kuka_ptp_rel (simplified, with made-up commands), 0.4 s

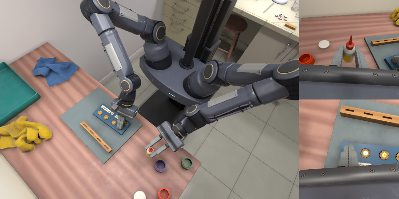R joints 1 49 36 110 84 -44 82, 506 -1 56, 50 15 -85, 29 -96 0, 0. L joints 42 27 40 131 -1 -31 139, 517 193 137, 86 -25 -44, -28 -96 0, 26. Torso joints 483. Base. Camera 681 280 841, -41 -30 -86, -66 75 5

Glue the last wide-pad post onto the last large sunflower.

R: PTP_REL {A1 -0.17, A2 0.93, A3 -0.65, A4 0.19, A5 -1.69, A6 0.22, A7 1.52}
R: GRIP(3.0)
L: GRIP(22.8)
